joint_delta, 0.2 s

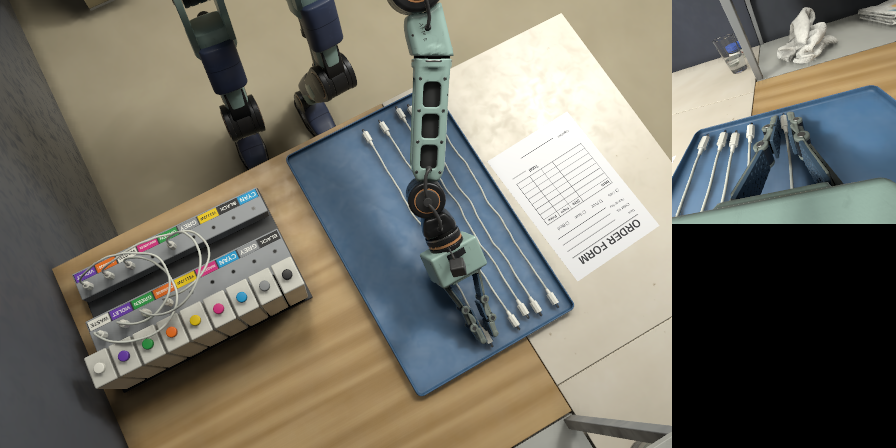R joints -35 106 -62 58 3 -26 -107, 858 75 24, 89 3 -45, 3 -100 0, 12. Torso joints 391. Base. Camera 827 -225 1160, -23 12 -96, 45 89 0

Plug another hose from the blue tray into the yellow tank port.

R490476510530475490512488 B500500500
